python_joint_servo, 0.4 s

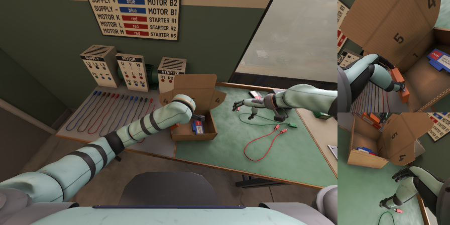R joints 67 96 -88 107 129 -33 -32, 431 -368 978, 0 0 -100, 70 72 0, 66, tips 13 0 104, 18 79 106, 3 78 105. L joints 47 5 -49 108 64 -147 124, 410 -47 985, 0 1 -100, -100 -3 0, 26, tips 13 -13 104, 13 -64 105, 5 -38 53. Torso joints 314. Base. Head 0 50. Camera 99 -1 1435, 59 0 -80, 0 -100 0
right.servo_j([1.169, 1.674, -1.529, 1.872, 2.255, -0.582, -0.563])
right.gripper.move(0.066)
right.move_thumb(0.013, 0.000, 0.104)
right.move_index(0.018, 0.079, 0.106)
right.move_middle(0.003, 0.078, 0.105)
left.servo_j([0.825, 0.079, -0.855, 1.886, 1.115, -2.571, 2.157])
left.gripper.move(0.026)
left.move_thumb(0.013, -0.013, 0.104)
left.move_index(0.013, -0.064, 0.105)
left.move_middle(0.005, -0.038, 0.053)
torso.move(0.314)
base.move(0.000, 0.000, 0.000)
head.move(0.001, 0.874)

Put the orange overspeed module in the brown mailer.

right.servo_j([1.174, 1.676, -1.531, 1.879, 2.246, -0.581, -0.552])
right.move_middle(0.003, 0.079, 0.105)
left.servo_j([1.042, -0.033, -1.018, 1.598, 1.321, -2.715, 2.356])
left.gripper.move(0.011)
left.move_thumb(0.014, -0.032, 0.100)
left.move_index(0.015, -0.045, 0.101)
left.move_middle(0.005, -0.038, 0.052)
